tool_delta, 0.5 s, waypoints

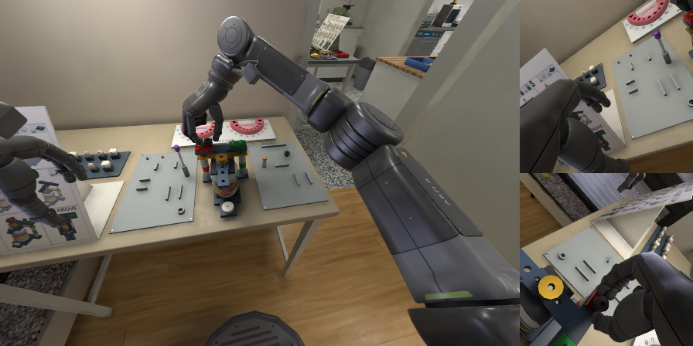R -126 270 377, 0 100 0, -89 0 -45, 23, tips 15 28 124, 23 66 126, 6 66 126, -10 40 66, -21 39 59. L -303 236 165, 0 100 1, 36 1 -93, 74, tips 15 -2 124, 24 -91 126, 7 -92 125, -10 -40 66, -21 -39 59. Base. Camera 1249, 3 72 69, 100 -4 0

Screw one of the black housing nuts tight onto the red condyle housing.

R500500500500500500477t502516496i499489498m500490498r500500499l501500499 L500500500500500500501t500500500i500500500m500500500r500500500l500500500 B500500500
